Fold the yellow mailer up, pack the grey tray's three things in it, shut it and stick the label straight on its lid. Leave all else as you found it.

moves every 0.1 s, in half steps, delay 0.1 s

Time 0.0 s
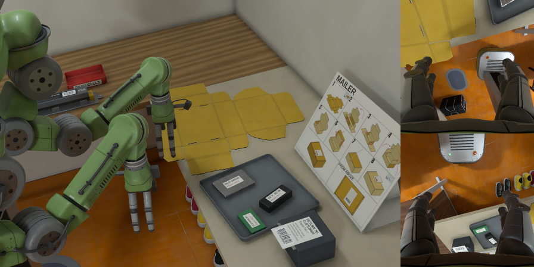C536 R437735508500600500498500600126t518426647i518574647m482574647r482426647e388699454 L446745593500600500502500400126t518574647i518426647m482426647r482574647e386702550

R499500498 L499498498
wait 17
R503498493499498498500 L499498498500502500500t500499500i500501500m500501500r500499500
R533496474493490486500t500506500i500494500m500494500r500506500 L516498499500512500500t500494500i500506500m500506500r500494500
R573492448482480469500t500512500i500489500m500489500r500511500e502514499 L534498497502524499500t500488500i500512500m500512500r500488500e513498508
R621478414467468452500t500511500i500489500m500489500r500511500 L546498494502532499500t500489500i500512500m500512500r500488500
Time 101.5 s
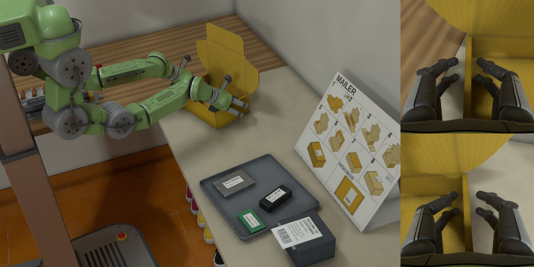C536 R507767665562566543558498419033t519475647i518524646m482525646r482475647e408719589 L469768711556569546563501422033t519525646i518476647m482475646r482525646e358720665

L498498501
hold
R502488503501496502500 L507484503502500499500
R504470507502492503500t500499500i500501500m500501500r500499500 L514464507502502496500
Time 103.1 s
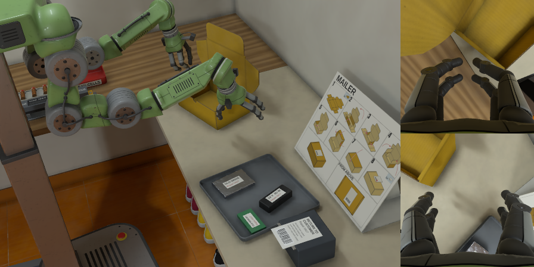C536 R506747619521592533596487477126t519427647i518572647m482572647r482428647e419703581 L455745716515599507457512411021t519519646i518482646m482482646r482518646e378702679

R477510381470450505500e517510479 L467492515508588523500e518494510
R473512382470450505500t500501500 L465492516509592513500
R471512383471450507500 L465490516507594507500
R471514383471450507500 L463492517506594506500
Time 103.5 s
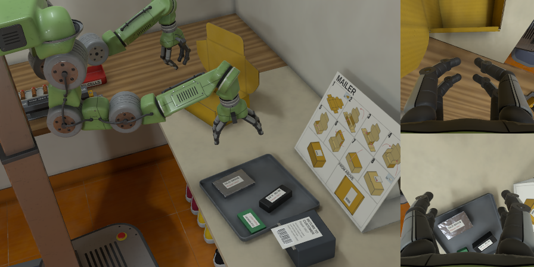C536 R502749597509597521599488511126t519428647i518572647m482572647r482428647e420705577 L449744719507600506414509450024t519520647i518480646m482481646r482520646e379702680

R472514384471450507500 L462494518506594506500
R473514386471450507500 L462492518506594506500
R480512418477464505500 L462492518507594507500
R488506463 L463492517507592507500
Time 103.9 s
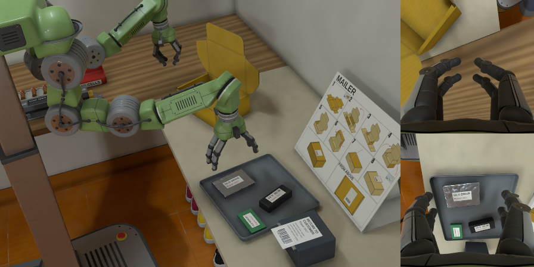C536 R496752572501600502587499548126t519428646i518572647m482572647r482428647e420706573 L440742723507600506404506526024t519520647i518480646m482481646r482520646e374706681

R495502492496496501500 L474494512505566504500
L487498506501530502500
hold
hold
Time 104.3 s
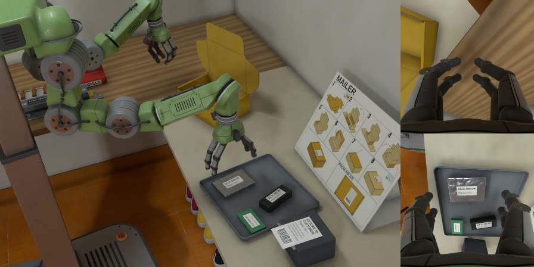C536 R495752571500600500587500550126t519428646i518572647m482572647r482428647e420706573 L437741725507600505415503553024t519520647i518480646m482481646r482520646e373707681

hold
hold
R497498499
R496498501
hold
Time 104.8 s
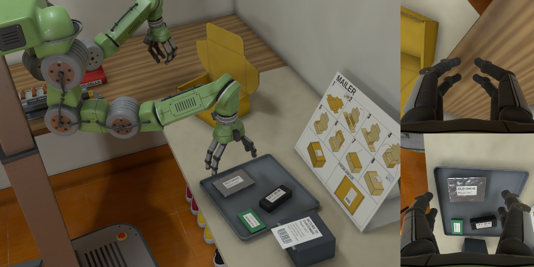C536 R495752571500600500587500550126t519428646i518572647m482572647r482428647e420706573 L437741724507600505415503553024t519520647i518480646m482481646r482520646e373707681

R497498499
hold
hold
R499536498
R499572496
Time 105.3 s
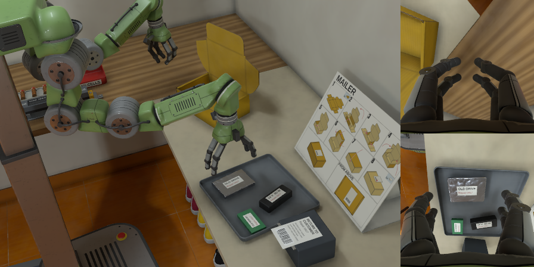C536 R495753571500600500587500550126t519428646i518572647m482572647r482428647e420708573 L437741724507600505415503553024t519520647i518480646m482481646r482520646e373707681

R499582496
R499572496500502500500
R498560497
R499546498
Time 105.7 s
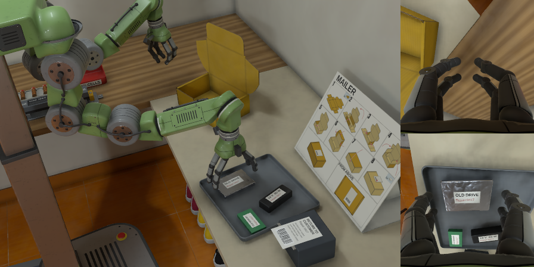C536 R496768570500600500587500549126t519428646i518572647m482572647r482428647e419714572 L437741724507600505415503553024t519520647i518480646m482481646r482520646e373707681

R498526501
hold
hold
Rt500503500i500498500m500498500r500503500
